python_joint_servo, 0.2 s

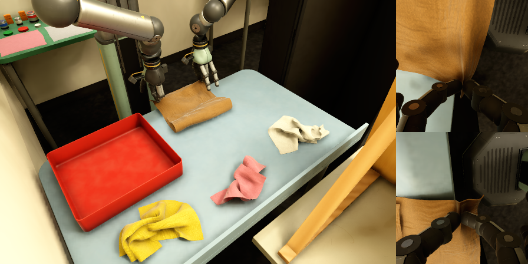R joints 62 18 -116 103 -61 -31 -8, 301 -62 48, -4 0 -100, -100 0 4, 0, tips 0 -10 145, 23 78 145, 0 5 147, -23 78 145. L joints 43 41 -93 110 -65 -45 152, 300 161 48, 2 0 -100, -100 -4 -2, 0, tips 0 10 145, 23 -78 145, 0 -7 147, -23 -78 145. Torso joints 915. Base. Camera 1103 -440 714, -58 41 -70, 60 80 -2
right.servo_j([1.090, 0.312, -2.033, 1.791, -1.064, -0.540, -0.134])
right.gripper.move(0.000)
right.move_thumb(0.000, -0.010, 0.145)
right.move_index(0.023, 0.078, 0.145)
right.move_middle(0.000, 0.005, 0.147)
right.move_ring(-0.023, 0.078, 0.145)
left.servo_j([0.753, 0.714, -1.626, 1.923, -1.133, -0.791, 2.653])
left.gripper.move(0.000)
left.move_thumb(0.000, 0.010, 0.145)
left.move_index(0.023, -0.078, 0.145)
left.move_middle(0.000, -0.007, 0.147)
left.move_ring(-0.023, -0.078, 0.145)
torso.move(0.915)
base.move(0.000, 0.000, 0.000)

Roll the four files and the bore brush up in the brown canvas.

right.servo_j([1.131, 0.323, -2.003, 1.830, -1.116, -0.501, -0.100])
right.move_thumb(0.000, 0.006, 0.137)
right.move_middle(0.000, -0.018, 0.134)
left.servo_j([0.803, 0.715, -1.616, 1.966, -1.216, -0.758, 2.733])
left.move_thumb(0.000, -0.006, 0.137)
left.move_middle(0.000, 0.018, 0.134)
left.move_ring(-0.023, -0.079, 0.145)
